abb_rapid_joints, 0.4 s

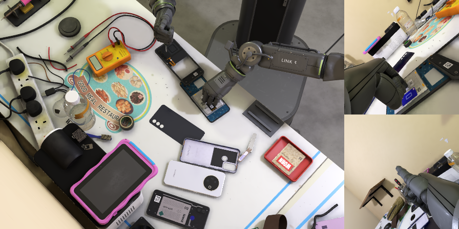R joints 15 80 -69 132 87 52 48, 385 -186 227, 42 90 11, 89 -43 15, 0, tips 59 78 67, 19 36 49, 5 34 43, -10 34 39, -23 30 41. L joints 54 20 -100 104 -1 -56 77, 433 -85 18, 22 -15 -96, -79 55 -27, 0, tips 18 -37 68, 14 -40 104, 5 -37 62, -9 -34 56, -19 -33 51. Torso joints 718. Base. Camera 1045 67 1380, -36 -16 -92, -34 94 -3
T_ROB_R: MoveAbsJ [14.6,80.4,-69.5,131.7,86.5,52.0,47.8], vmax, fine, tool0;
T_ROB_R: g_MoveTo 0.0;
T_ROB_R: Set_thumb [58.8,77.6,67.2];
T_ROB_R: Set_index [19.2,35.7,49.2];
T_ROB_R: Set_middle [4.9,34.5,43.3];
T_ROB_R: Set_ring [-10.0,33.5,39.0];
T_ROB_R: Set_little [-23.5,30.3,40.9];
T_ROB_L: MoveAbsJ [53.5,20.0,-99.7,103.7,-1.4,-56.1,77.4], vmax, fine, tool0;
T_ROB_L: g_MoveTo 0.0;
T_ROB_L: Set_thumb [17.9,-37.0,67.5];
T_ROB_L: Set_index [14.4,-40.5,104.4];
T_ROB_L: Set_middle [5.1,-36.8,62.2];
T_ROB_L: Set_ring [-8.6,-33.9,55.8];
T_ROB_L: Set_little [-18.6,-32.8,50.6];
Set_torso [717.7];
Set_base [0.0,0.0,0.0];

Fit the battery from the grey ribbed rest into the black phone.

T_ROB_R: MoveAbsJ [14.8,80.4,-69.3,131.6,86.8,51.7,48.1], vmax, fine, tool0;
T_ROB_R: Set_thumb [54.1,80.6,67.1];
T_ROB_R: Set_index [18.7,37.0,47.0];
T_ROB_R: Set_middle [4.7,36.8,44.1];
T_ROB_R: Set_ring [-10.1,34.9,39.0];
T_ROB_R: Set_little [-23.6,30.9,39.9];
T_ROB_L: MoveAbsJ [52.9,19.2,-100.9,100.8,-2.4,-54.4,78.7], vmax, fine, tool0;
T_ROB_L: Set_thumb [18.2,-37.6,67.9];
T_ROB_L: Set_index [14.5,-40.4,103.9];
T_ROB_L: Set_middle [5.0,-36.6,62.8];
T_ROB_L: Set_ring [-8.7,-33.9,56.4];
T_ROB_L: Set_little [-18.2,-32.5,50.8];
Set_torso [716.6];
Set_base [0.0,-0.2,0.0];
